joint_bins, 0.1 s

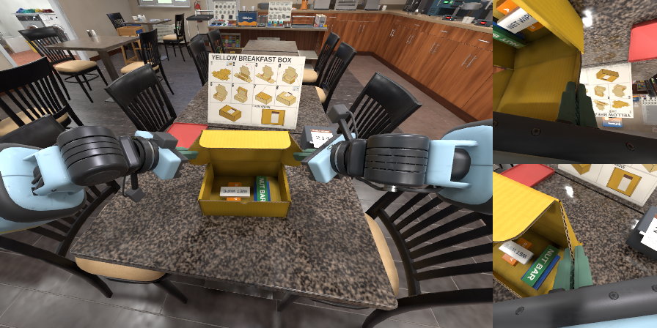R joints 134 53 -104 127 -137 50 53, 565 -137 921, 72 38 -58, 59 -78 21, 2. L joints 96 50 -59 125 47 -64 28, 572 141 922, 70 -41 -58, 61 77 20, 2. Torso joints 315. Base. Head 0 44. Camera 225 0 1219, 72 0 -69, 0 -100 0

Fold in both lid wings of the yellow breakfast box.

126 121 132 126 126 140 142 0 129 121 129 127 123 116 142 1 128 128 128 128 128 128
